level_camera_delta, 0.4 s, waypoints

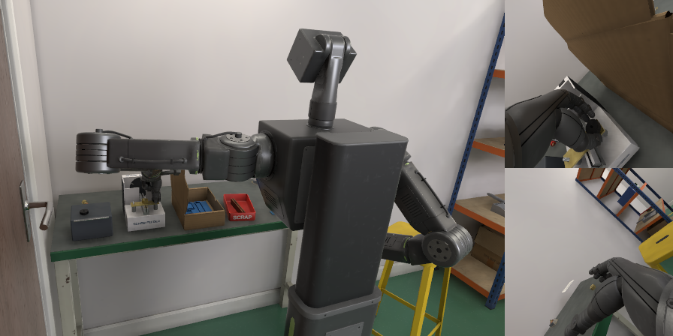R 327 564 1215, -64 -5 76, 77 -4 64, 81, tips 13 -10 103, 18 89 104, 3 90 105, -11 90 102, -24 88 86. L -288 554 1157, 0 100 1, 26 1 -97, 27, tips 13 -19 105, 19 -59 105, 6 -59 105, -8 -34 55, -18 -33 50. Base. Camera 653, 3 34 94, 100 -8 0

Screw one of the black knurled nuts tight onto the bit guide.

R500500500500500500500i500500500r500500500 L499500499500505500490t500495500i501504500m500505500r500500500l501500500 B500500500
